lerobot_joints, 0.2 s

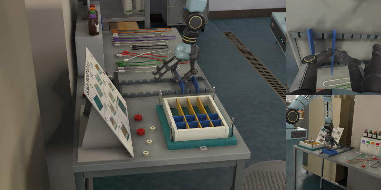R joints -2 41 2 131 -10 -1 1, 570 40 933, 16 3 -99, 96 21 16, 0, tips 0 -11 175, 30 119 161, 0 9 178, -30 118 162. Torso joints 665. Base. Camera 571 1829 1736, 9 -89 -44, -100 -9 -2
{"j1.pos": -2.0, "j2.pos": 40.6, "j3.pos": 1.9, "j4.pos": 131.0, "j5.pos": -9.9, "j6.pos": -0.9, "j7.pos": 1.1, "grip.pos": 0, "thumb_x.pos": 0.0, "thumb_y.pos": -11.2, "thumb_z.pos": 175.4, "index_x.pos": 30.3, "index_y.pos": 119.2, "index_z.pos": 161.4, "middle_x.pos": 0.0, "middle_y.pos": 9.3, "middle_z.pos": 177.8, "ring_x.pos": -30.3, "ring_y.pos": 118.2, "ring_z.pos": 162.2, "t1.pos": 664.8, "forward.pos": 0.0, "left.pos": 0.0, "turn_left.pos": 0.0}

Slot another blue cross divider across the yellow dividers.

{"j1.pos": -2.0, "j2.pos": 39.9, "j3.pos": 2.0, "j4.pos": 131.3, "j5.pos": -9.8, "j6.pos": -0.4, "j7.pos": 1.2, "grip.pos": 0, "thumb_x.pos": 0.0, "thumb_y.pos": 11.4, "thumb_z.pos": 163.6, "index_x.pos": 30.3, "index_y.pos": 111.2, "index_z.pos": 167.4, "middle_x.pos": 0.0, "middle_y.pos": -25.5, "middle_z.pos": 157.0, "ring_x.pos": -30.3, "ring_y.pos": 110.2, "ring_z.pos": 168.2, "t1.pos": 664.9, "forward.pos": -0.1, "left.pos": 0.0, "turn_left.pos": 0.0}
